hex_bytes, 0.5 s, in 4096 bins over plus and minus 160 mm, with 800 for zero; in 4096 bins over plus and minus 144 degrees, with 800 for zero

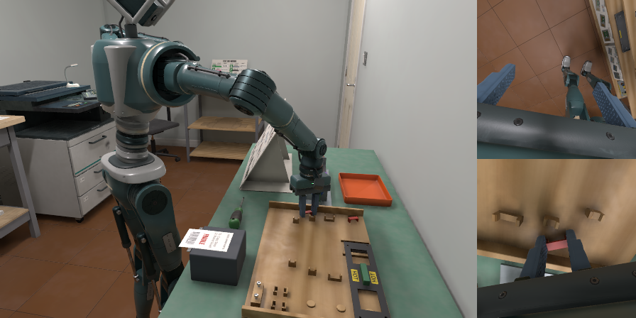R 210 508 888, 0 100 0, -96 0 -27, 28. L -280 262 1588, 0 100 0, 62 0 -78, 110. Base. Camera 532, 0 35 94, 100 1 0

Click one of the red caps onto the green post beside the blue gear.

7FA7FD7287FF800804FFF800800800800800800000800800800
